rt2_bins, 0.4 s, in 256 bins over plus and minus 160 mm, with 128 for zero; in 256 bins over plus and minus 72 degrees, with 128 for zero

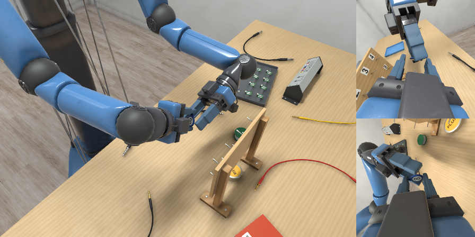R 542 49 1032, -8 78 -62, 34 -56 -76, 38. L 553 61 1023, 2 -95 -30, -87 13 -48, 52. Base. Camera 851 -293 1572, -46 46 -76, 70 72 0

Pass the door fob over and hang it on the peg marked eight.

0 134 115 127 130 128 120 177 127 142 133 128 128 128 114 128 128 128
